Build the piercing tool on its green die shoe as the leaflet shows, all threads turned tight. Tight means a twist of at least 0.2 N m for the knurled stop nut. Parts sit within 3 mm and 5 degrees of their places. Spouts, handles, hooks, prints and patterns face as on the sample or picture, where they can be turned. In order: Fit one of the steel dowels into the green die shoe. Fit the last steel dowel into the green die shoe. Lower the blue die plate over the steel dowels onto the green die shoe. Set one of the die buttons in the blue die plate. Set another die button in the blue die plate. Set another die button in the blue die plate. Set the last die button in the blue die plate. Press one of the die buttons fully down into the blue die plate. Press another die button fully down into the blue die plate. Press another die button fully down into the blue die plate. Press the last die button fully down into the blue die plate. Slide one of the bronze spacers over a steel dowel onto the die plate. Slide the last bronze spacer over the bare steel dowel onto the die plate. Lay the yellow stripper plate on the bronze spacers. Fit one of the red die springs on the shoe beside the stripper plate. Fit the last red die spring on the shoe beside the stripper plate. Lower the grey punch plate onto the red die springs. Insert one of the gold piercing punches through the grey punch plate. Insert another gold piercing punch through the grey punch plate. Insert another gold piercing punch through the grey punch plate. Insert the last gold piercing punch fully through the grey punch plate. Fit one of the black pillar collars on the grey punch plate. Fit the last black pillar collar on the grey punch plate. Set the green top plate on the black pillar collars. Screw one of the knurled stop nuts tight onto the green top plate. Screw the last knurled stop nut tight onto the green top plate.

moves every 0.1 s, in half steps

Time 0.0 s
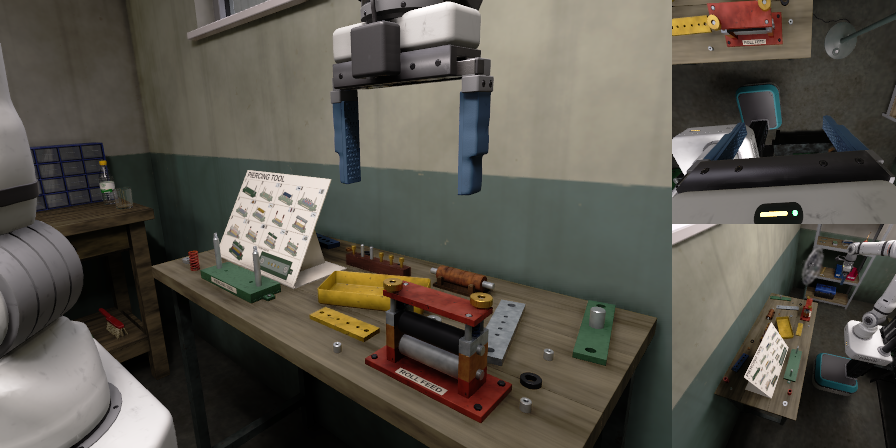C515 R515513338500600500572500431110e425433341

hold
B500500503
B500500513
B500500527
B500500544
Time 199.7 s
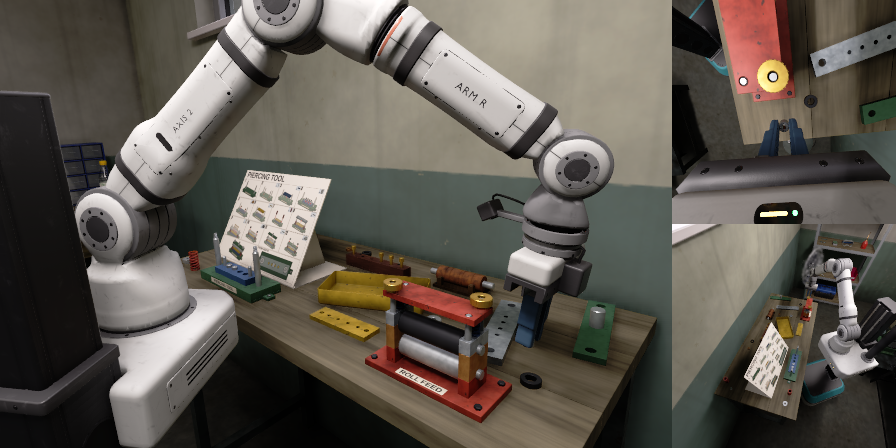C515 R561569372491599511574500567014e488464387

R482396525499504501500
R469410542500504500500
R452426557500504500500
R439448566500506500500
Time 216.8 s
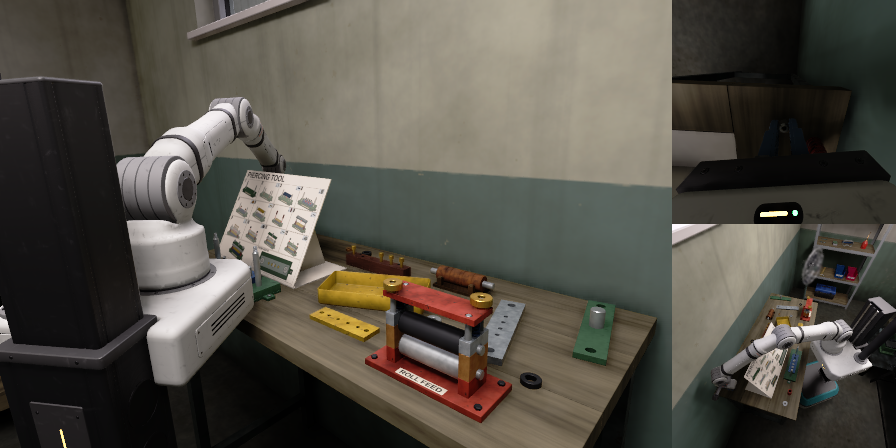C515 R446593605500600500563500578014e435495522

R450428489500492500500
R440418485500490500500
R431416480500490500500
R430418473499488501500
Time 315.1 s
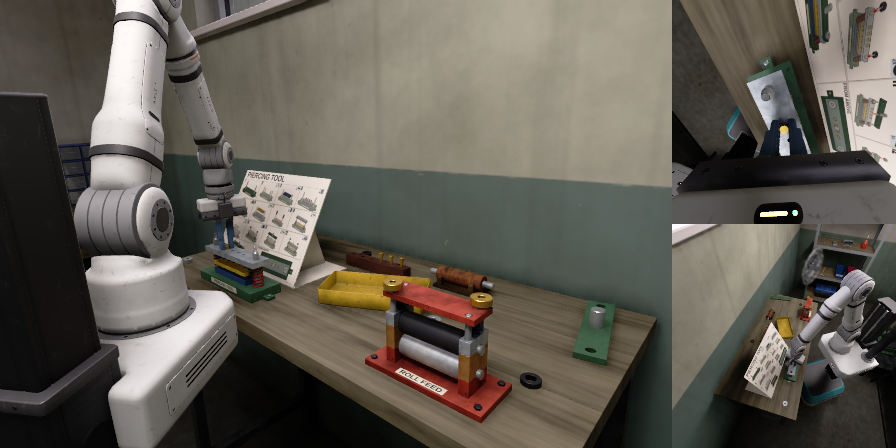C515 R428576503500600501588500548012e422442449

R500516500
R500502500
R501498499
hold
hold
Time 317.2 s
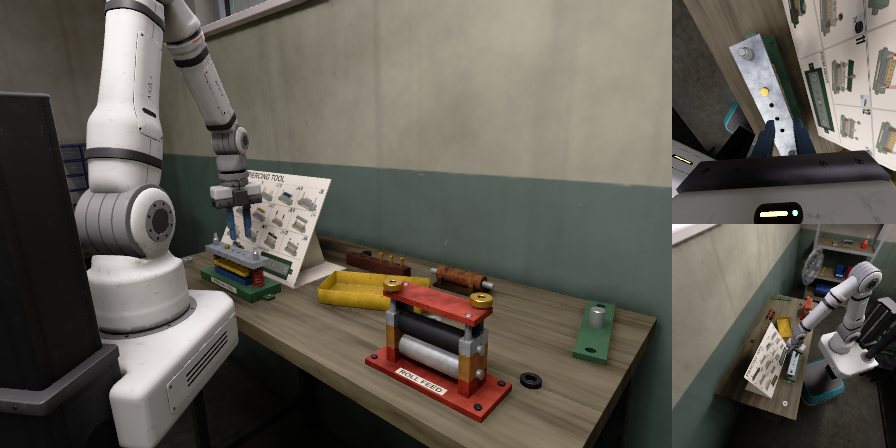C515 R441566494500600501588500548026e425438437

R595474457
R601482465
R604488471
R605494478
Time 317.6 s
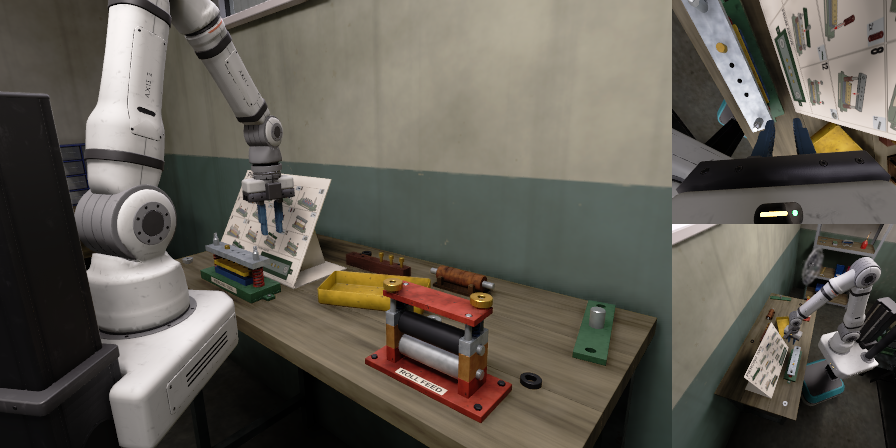C515 R463563487499600501588500548026e431437431

R608500486
R610506493499500499500
R610510499
R608514507
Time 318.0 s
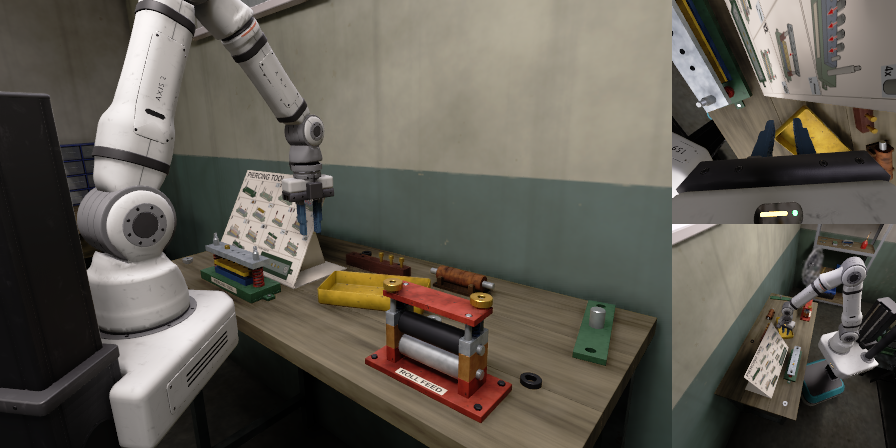C515 R486564486499600500588500548026e441440435

R607518515
R604524526
R600526536
R594530546
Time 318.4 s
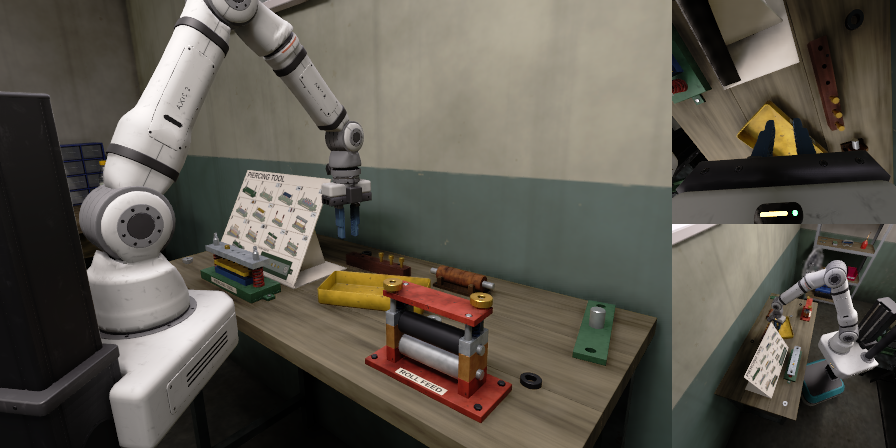C515 R508569492500600500588500548026e456447443

R588532555
R577532552
R563528547
R545520537
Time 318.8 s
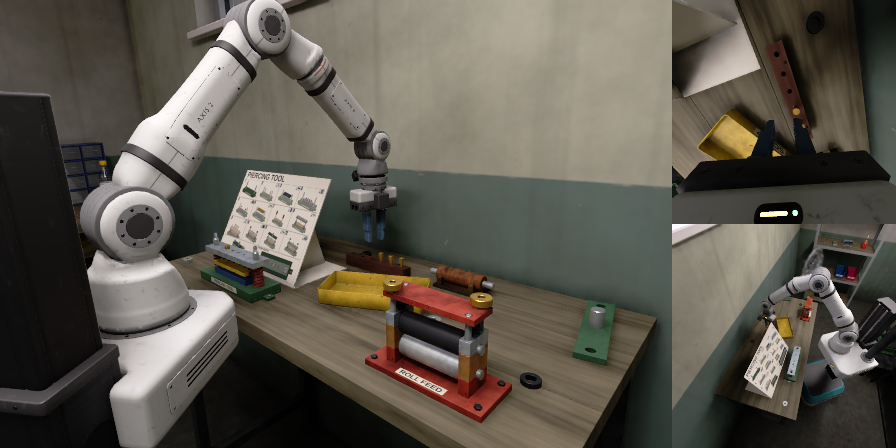C515 R523575503500600500588500548026e468459452

R531514526
R516506512
R504502504
hold
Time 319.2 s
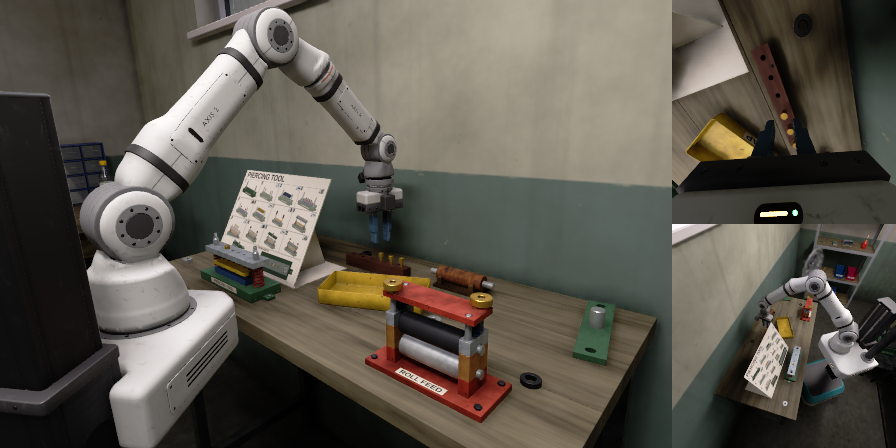C515 R526577505500600500588500548026e471463455

hold
R500514500
R500528500
R499538501
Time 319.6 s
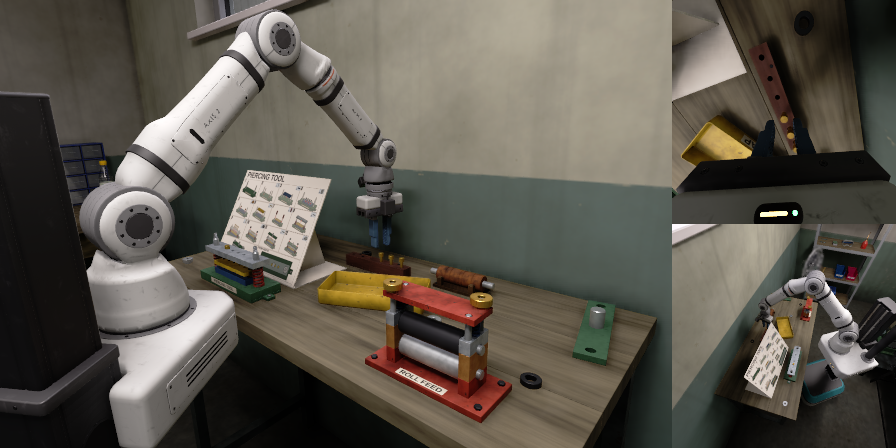C515 R526581505500600500588500548026e472464456

R499538501
R500530500
R500520500
R500510500
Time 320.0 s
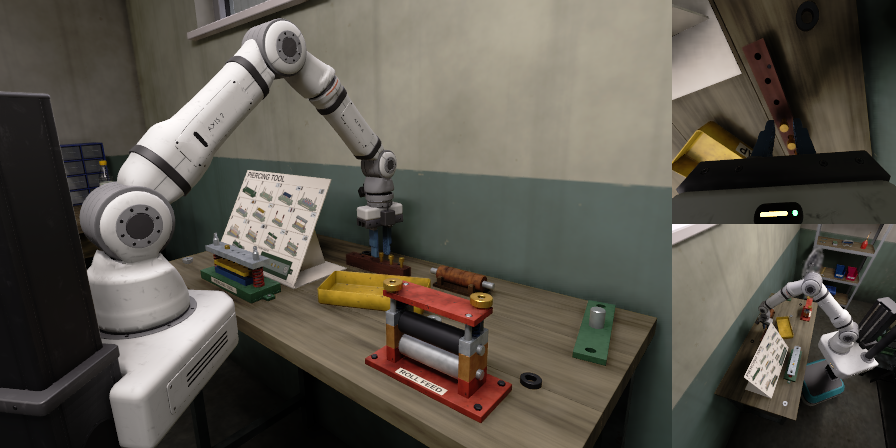C515 R526586505500600500588500548026e474467458

hold
hold
hold
R500500500500500500474
hold
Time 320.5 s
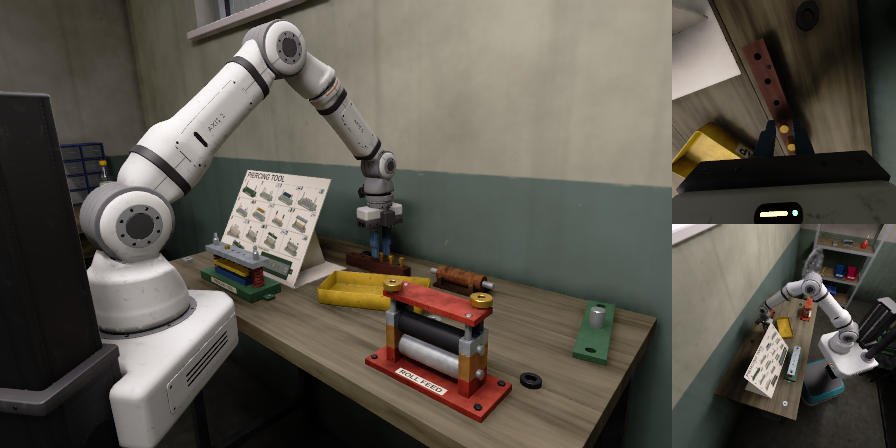C515 R526587505500600500588500548019e474467458

hold
hold
hold
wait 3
R500486500
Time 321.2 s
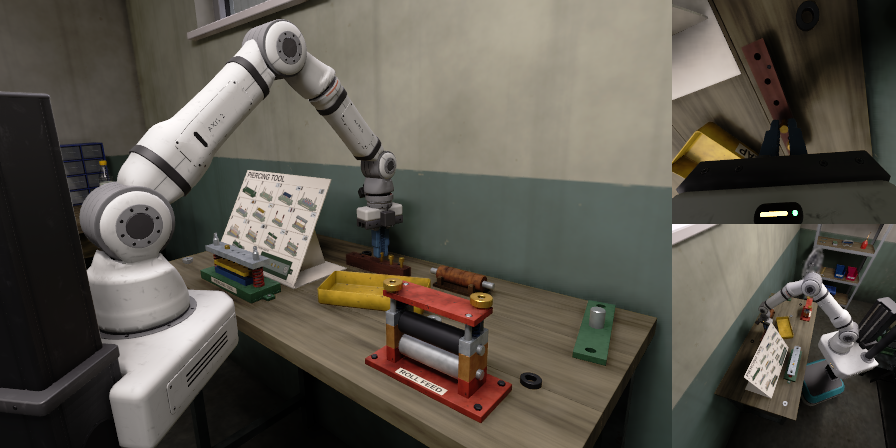C515 R526587505500600500588500548012e474467458

R500472500
R500466500
R497468497
R490466490
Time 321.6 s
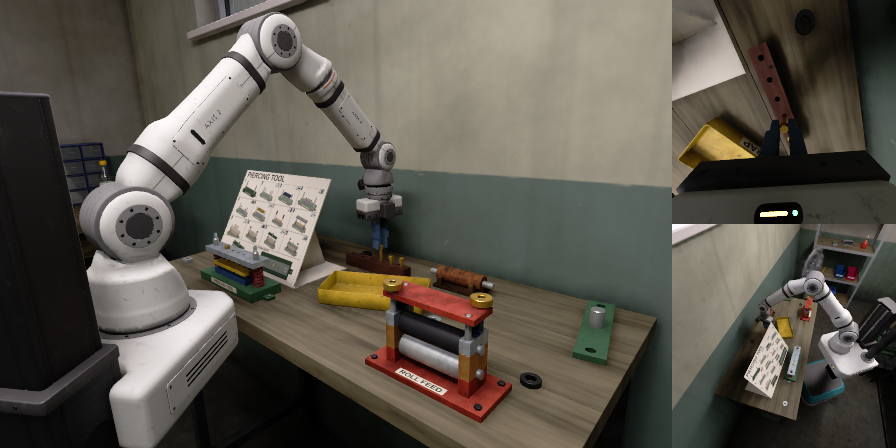C515 R526581505500600500588500548012e472464456

R475462482
R455450469
R439438460
R428432457
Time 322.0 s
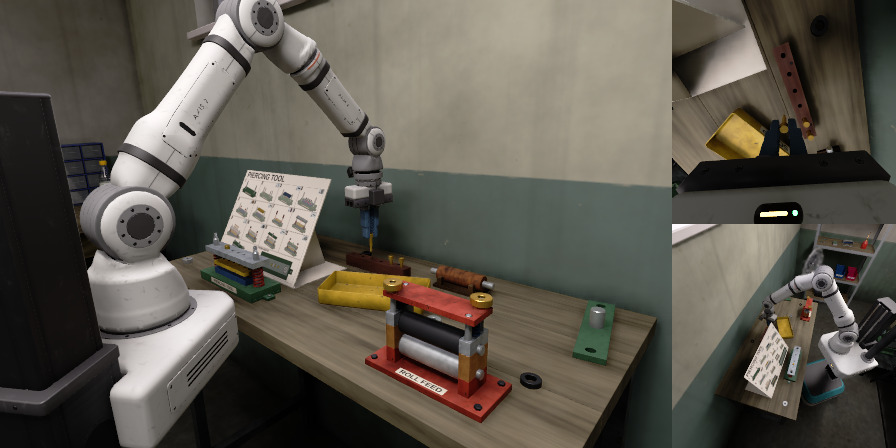C515 R517570499501600501588499548012e463454449

R422432457
R418436462
R411442466
R403452475
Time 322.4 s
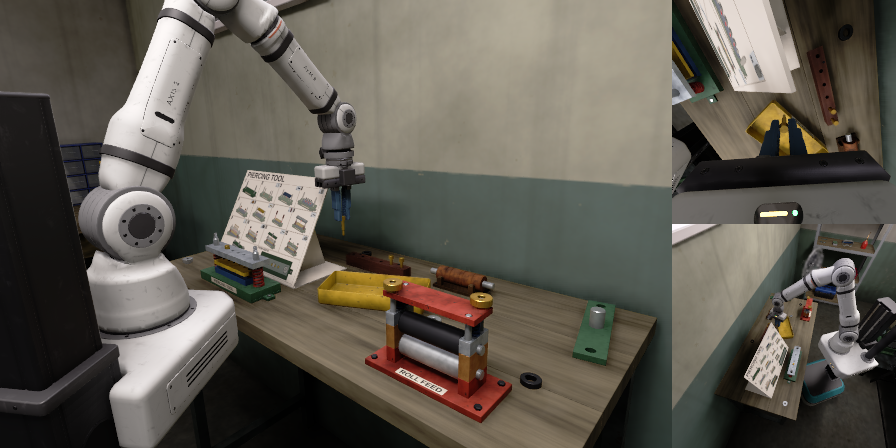C515 R500557491501600501588499548012e447442438

R396462485
R392478495
R390492504
R390504512
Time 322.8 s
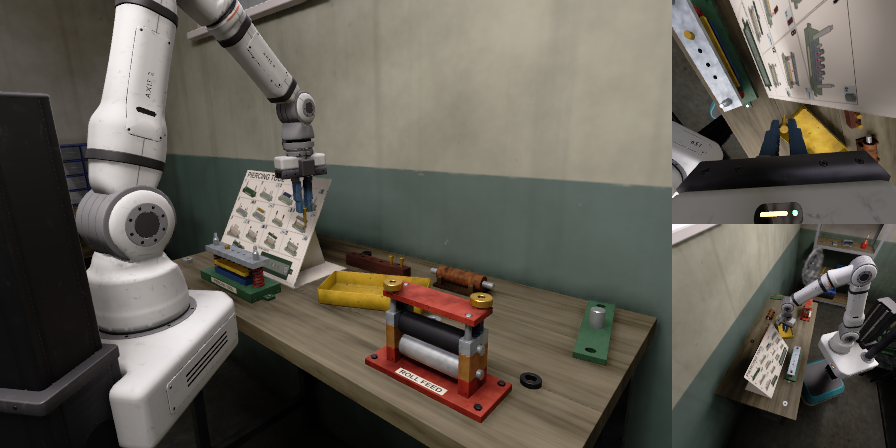C515 R477551490501600500588499548012e433437429

R392514517
R392522519
R393526524
R396532524
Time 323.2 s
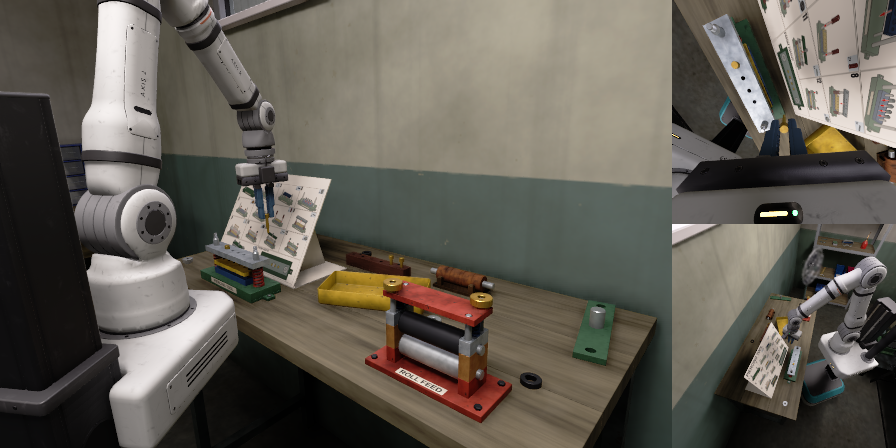C515 R454555493501600500588499548012e427436428

R399534523
R412532522
R430528519
R457524511
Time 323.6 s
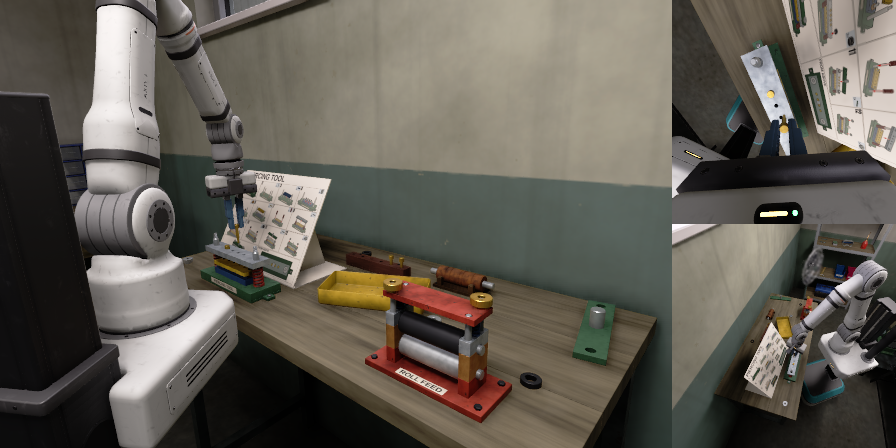C515 R435562498500600500588500548012e423437434

R478520506
R492510503
hold
R500500500
hold
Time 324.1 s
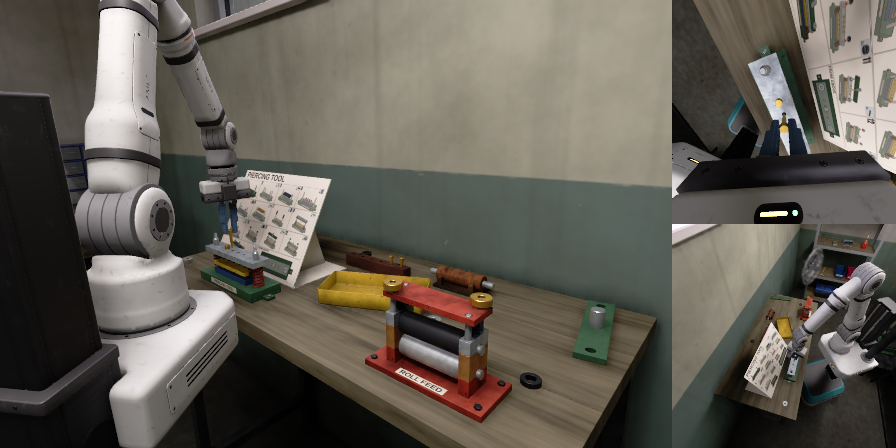C515 R432564498500600500588500548012e422437436

hold
R500502500
R501504499
R501508499
R501512499
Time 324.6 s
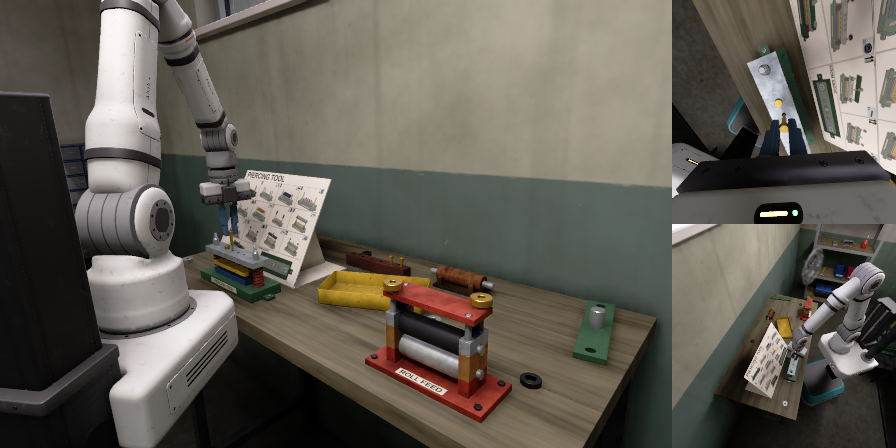C515 R432566498500600500588500548012e423437437

R500514500
R500514500
R500516500
R500520500
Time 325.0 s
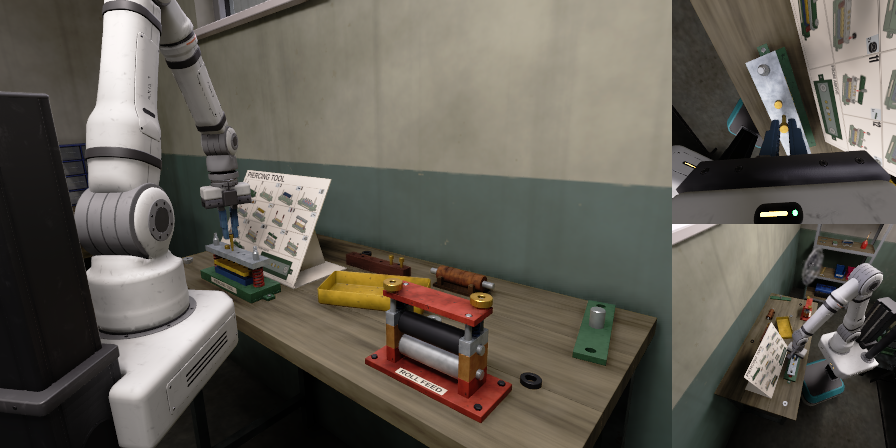C515 R432568498500600501588500548012e423438439

R500524500
R500526500
R500528500
R500530500
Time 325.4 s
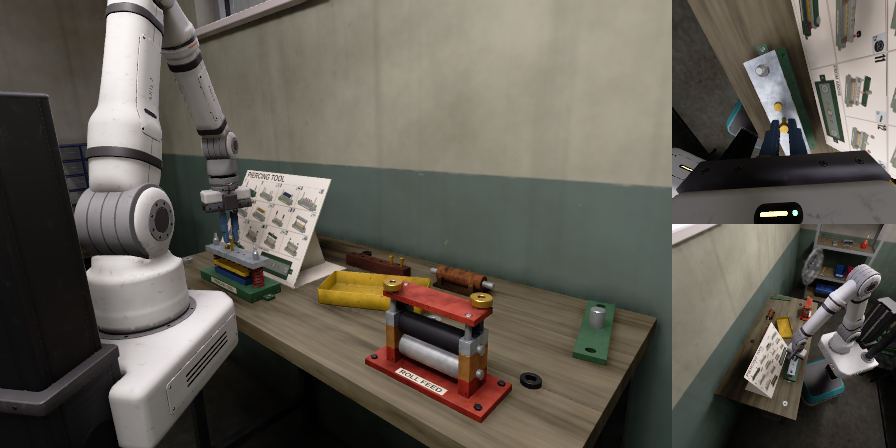C515 R432570498500600500588500548012e423439441

R500530500
R501530499
R501528499
R500528500
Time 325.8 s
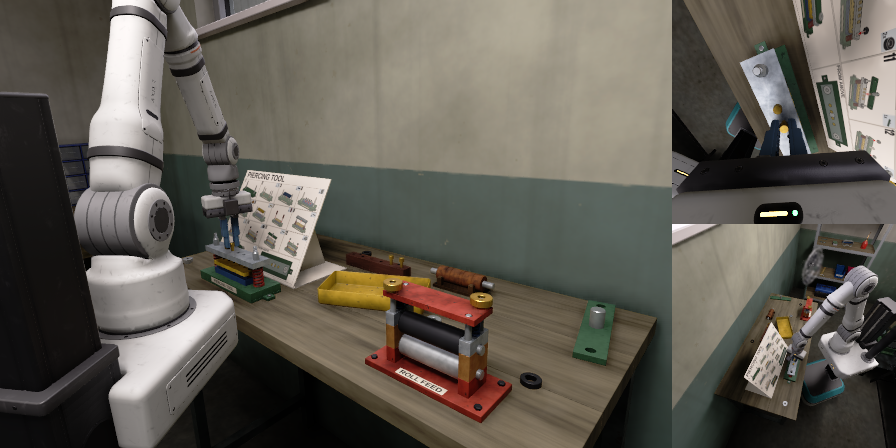C515 R432574498500600501588500548012e424440444

R500530500
R499530499
R499530499
R501528499
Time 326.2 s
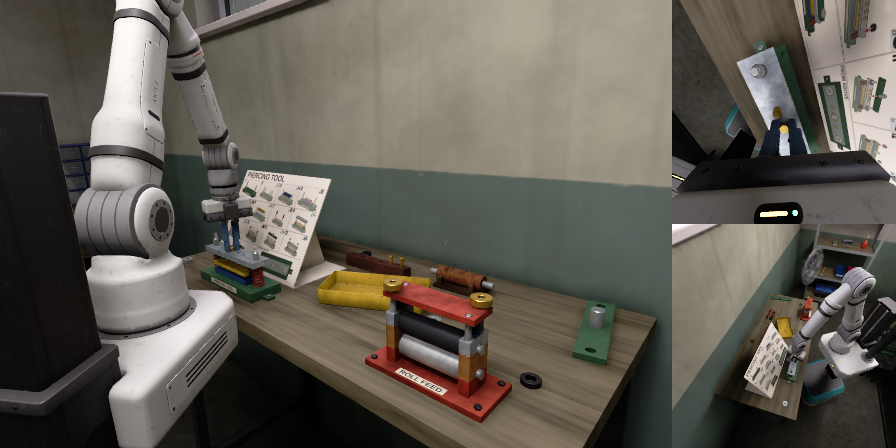C515 R432576498500600501588500548012e424441446

R501530499
R501532499
hold
R501530499
R501516499
R501504499
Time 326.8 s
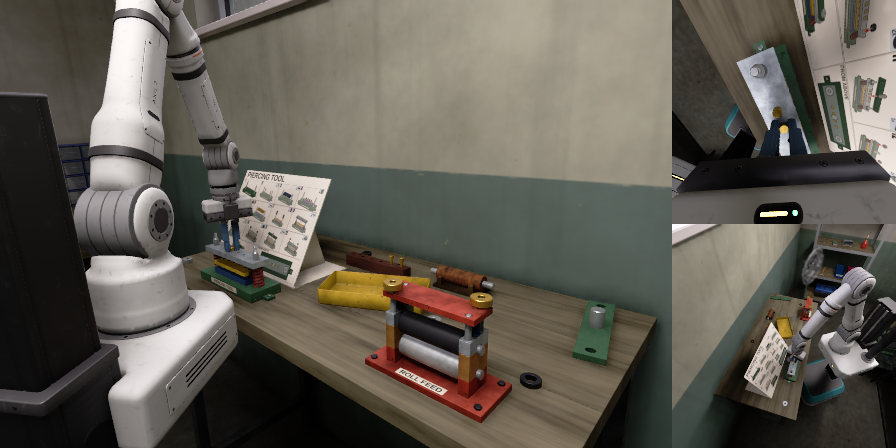C515 R432576498500600501588500548012e424441446

R501500499
hold
hold
R501500499500500500514
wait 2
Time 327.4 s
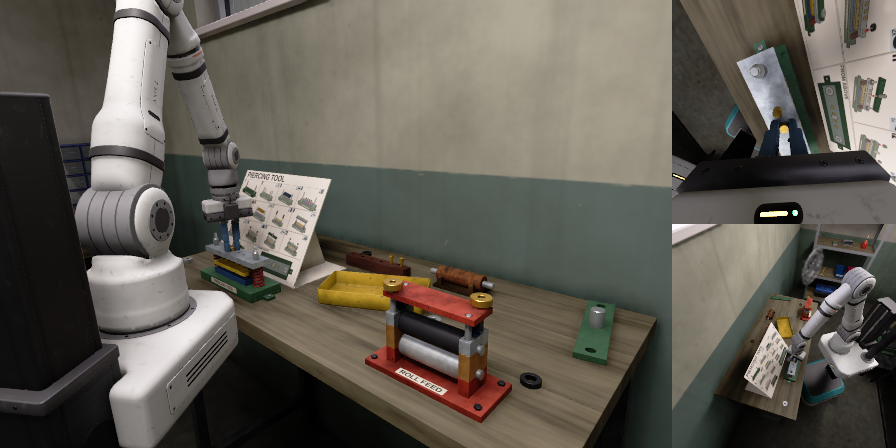C515 R432576498500600501588500548018e424441446

hold
hold
hold
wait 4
R500496500
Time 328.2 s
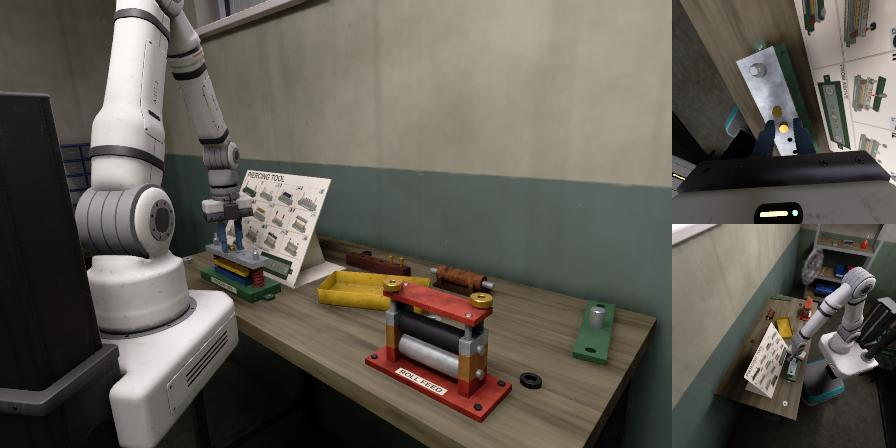C515 R432576498500600501588500548026e424441446

R500482500
R506464497
R531452488
R560448477
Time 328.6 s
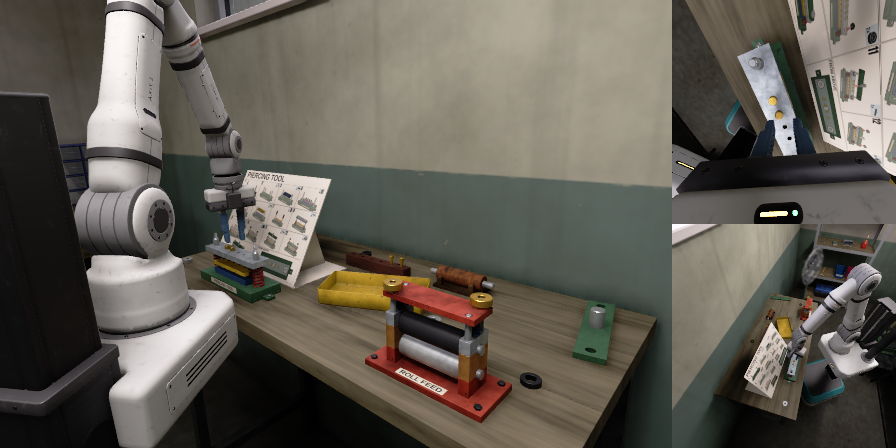C515 R437568497500600501588500548026e424438439

R584456469
R596466467
R604476468
R607482471
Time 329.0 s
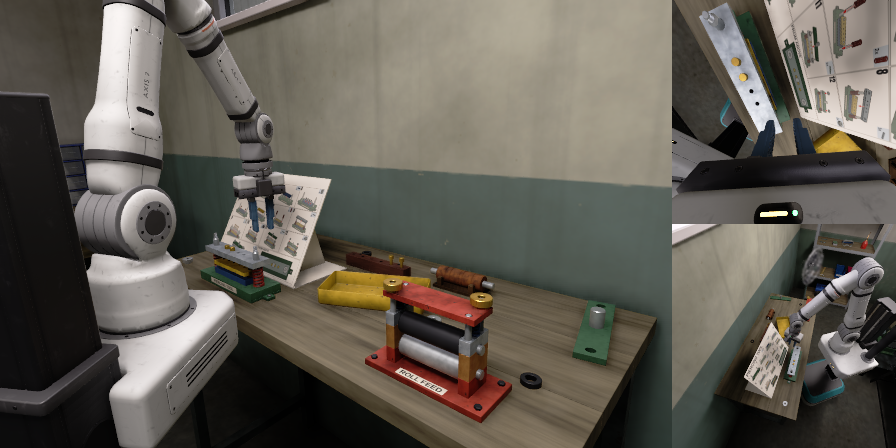C515 R457561490499600501588500548026e428436431

R611492478499500499500
R611500483
R614510492
R613516499
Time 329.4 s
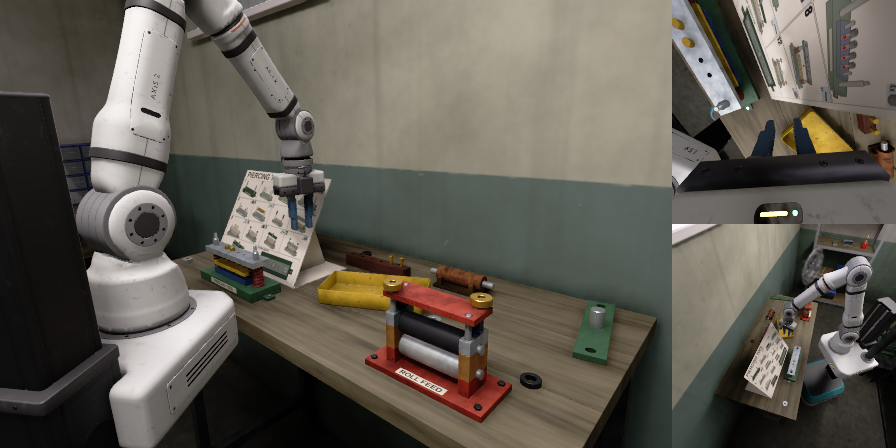C515 R481561487499600501588500548026e437438433

R612524506
R609530512
R608534519
R606536525
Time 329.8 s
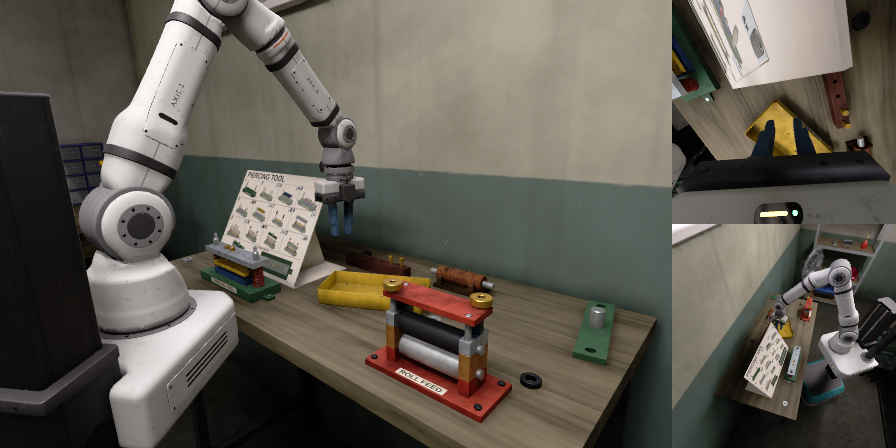C515 R504567489499600500588500548026e452445441

R606538530
R603536533
R592534534
R578528531
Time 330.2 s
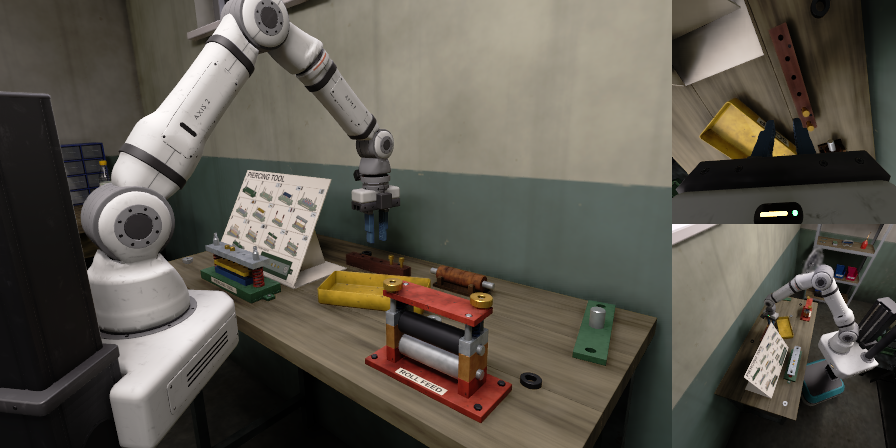C515 R525574496499600500588500548026e468457449

R556520525
R539514517
R519508509
R506502503
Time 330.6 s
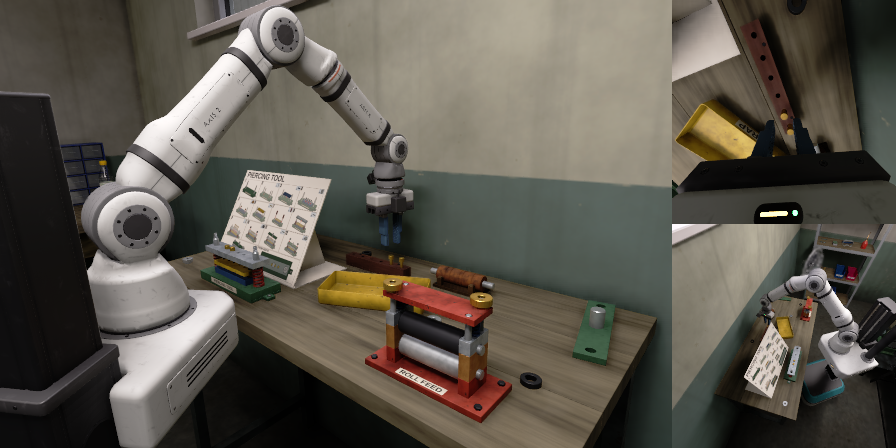C515 R532577499500600500588500548026e474463452

hold
hold
R499514501
R499530501
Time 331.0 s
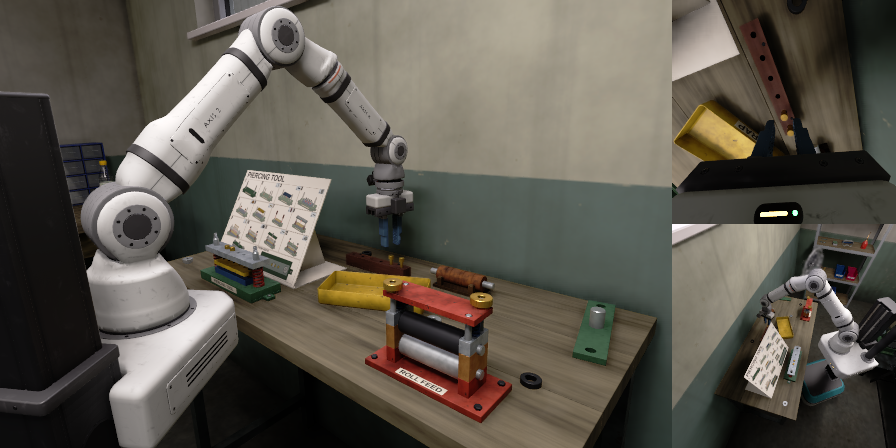C515 R532579499500600500588500548026e474463452

R499538501
R500536500
R500528500
R500522500
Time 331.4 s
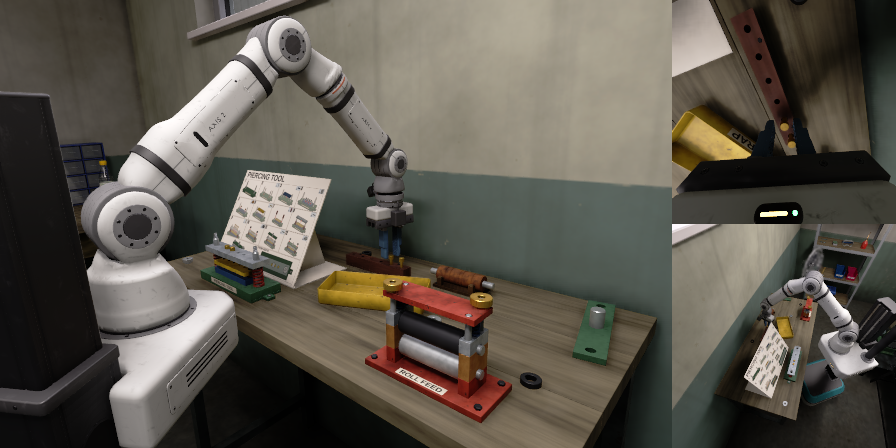C515 R532586499500600500588500548026e476467454

hold
R500502500
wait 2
R500500500500500500474
hold
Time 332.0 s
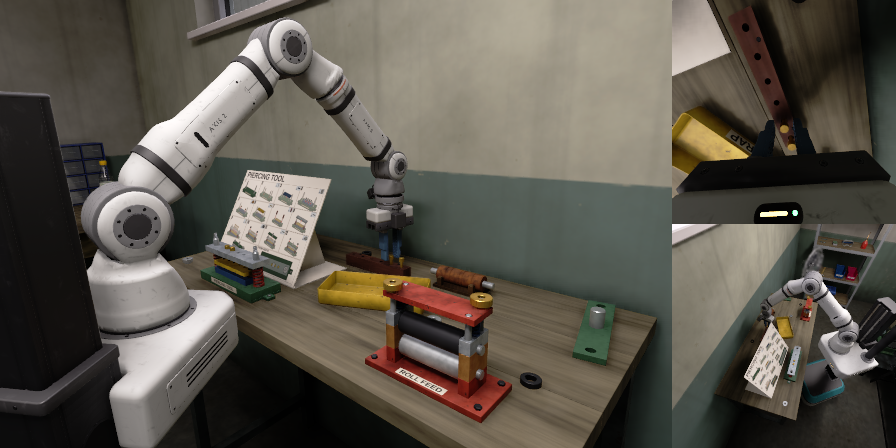C515 R532587500500600500588500548026e477467455

hold
hold
hold
hold
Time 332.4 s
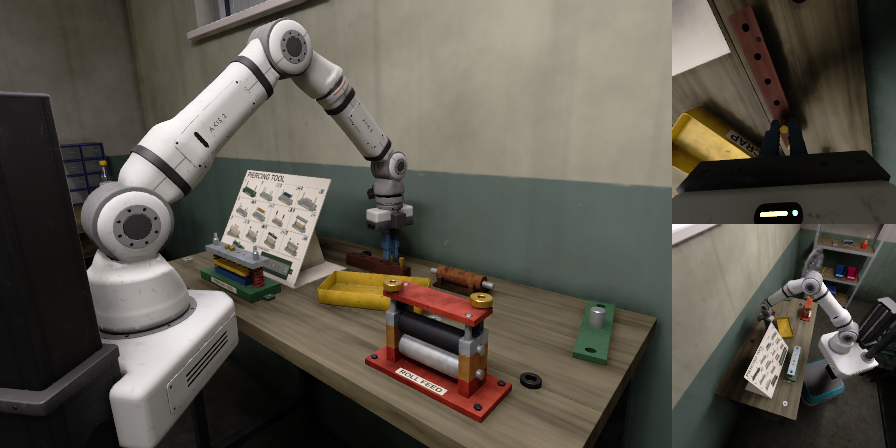C515 R532587500500600500588500548012e477468455

hold
hold
R500486500
R500474500
R500468500
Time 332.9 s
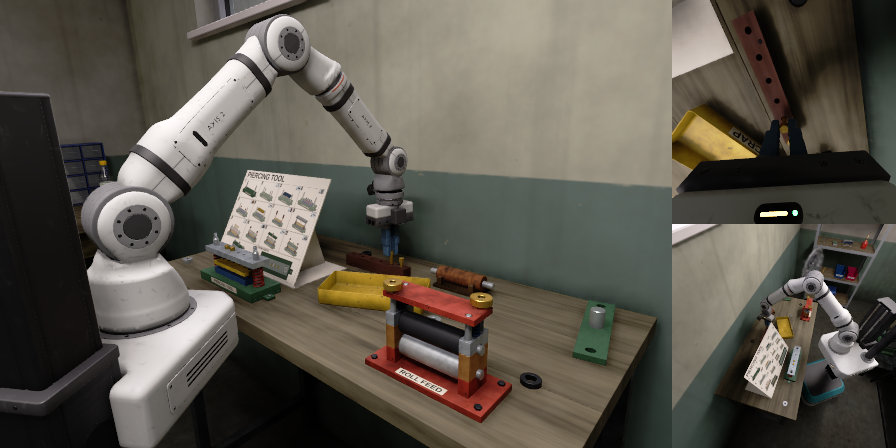C515 R532583500500600500588500548012e476466454

R499468499
R488468495
R474464492
R451452488
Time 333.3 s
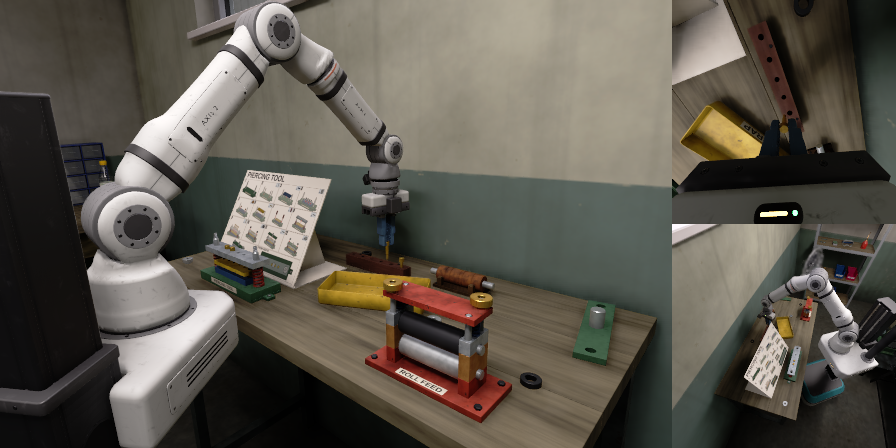C515 R528576498500600500588500548012e472462452

R433442481
R423436477
R417436477
R411440478
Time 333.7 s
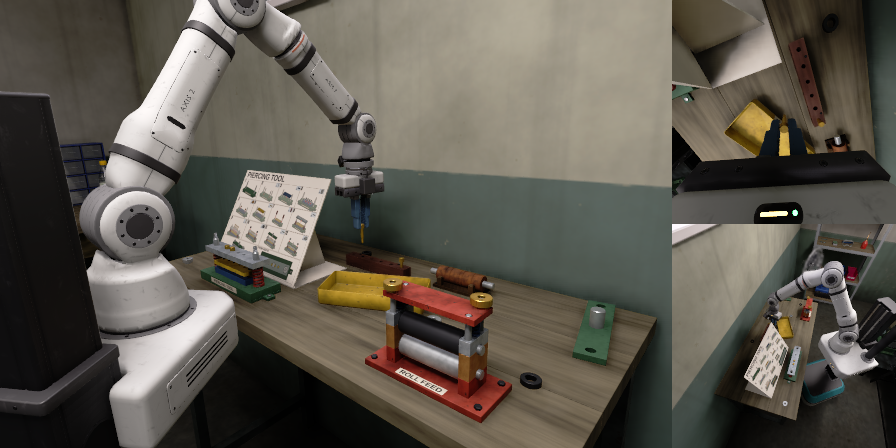C515 R511562494501600501588499548012e458449444

R406446478
R402456479
R399470482
R395484487
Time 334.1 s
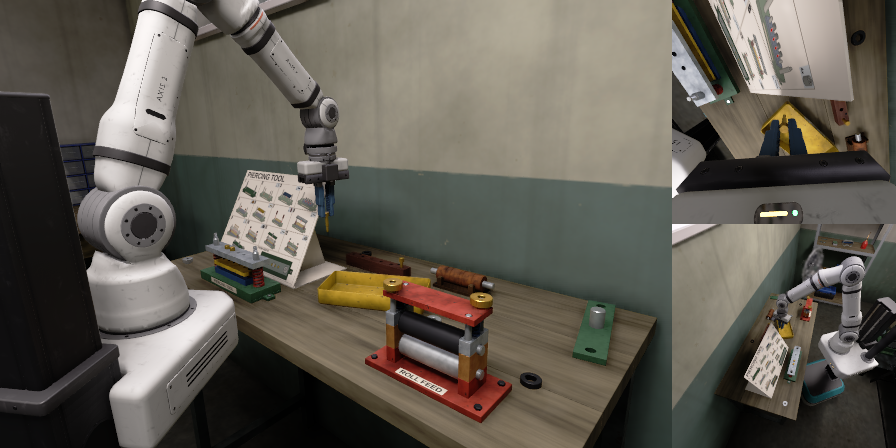C515 R490554490501600500588499548012e443440435

R392494493
R392504498
R393514504
R394520508
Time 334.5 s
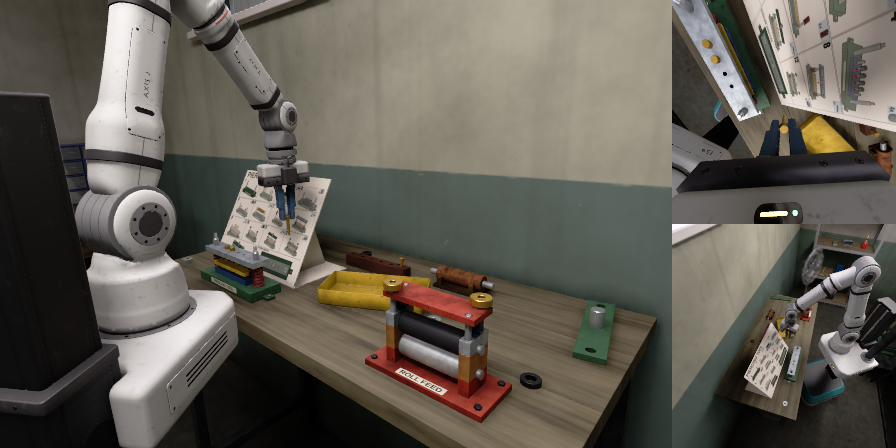C515 R467556489501600500588499548012e432436429

R394522511
R396524512
R400524513
R413522514
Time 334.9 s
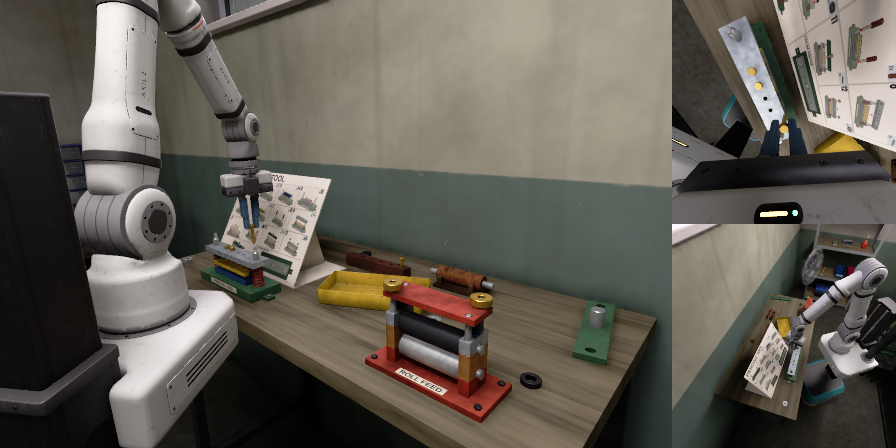C515 R445561492501600500588500548012e426436429

R430520514
R455518510
R479516505
R493510502
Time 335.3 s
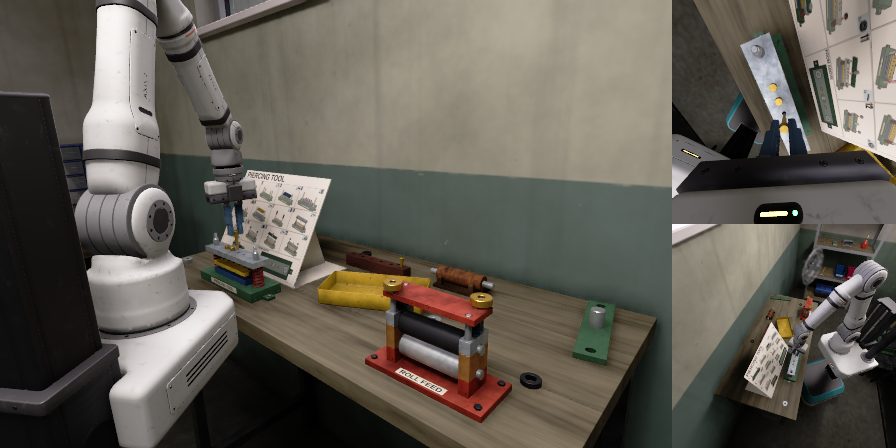C515 R437564493500600500588500548012e423436433

hold
hold
hold
R501502501
R501504501
